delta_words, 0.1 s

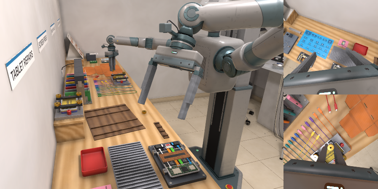R -256 513 1798, 0 100 -1, 54 1 84, 26. L 55 257 526, -32 88 -36, -75 0 66, 128. Base. Camera 1361, 0 39 92, 100 -1 0

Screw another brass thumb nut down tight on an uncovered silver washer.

R left 3 down 13 away 4 tipaway 1 ccw 1 close 10 L right 0 B500500500
